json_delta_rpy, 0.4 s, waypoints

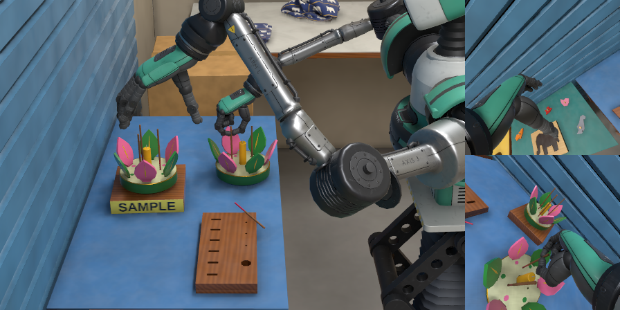R 469 -451 926, 9 2 -100, 96 26 9, 0, tips 18 37 106, 19 52 108, 6 45 62, -10 43 56, -22 42 51. L 555 246 1307, 1 0 -100, -100 0 -1, 96, tips 15 12 123, 21 -106 124, 4 -106 125, -13 -107 122, -28 -104 102. Base. Camera 396 1381 1831, 3 -88 -47, -100 -3 -1

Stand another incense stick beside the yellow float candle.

{"right": {"position": {"x": 1.1, "y": 0.0, "z": -2.7}, "rotation": {"roll": 0.2, "pitch": -0.4, "yaw": 0.0}, "thumb": {"thumb_x": 1.0, "thumb_y": 5.9, "thumb_z": -2.4}, "index": {"index_x": 0.8, "index_y": -5.9, "index_z": -3.7}, "middle": {"middle_x": 0.0, "middle_y": -0.8, "middle_z": 0.5}, "ring": {"ring_x": -0.1, "ring_y": 0.2, "ring_z": -0.1}, "little": {"little_x": 0.3, "little_y": 0.0, "little_z": 0.0}}, "left": {"position": {"x": 0.8, "y": 0.2, "z": -0.5}}, "base": {"forward": 0.1, "left": 0.0, "turn_left": 0.0}}
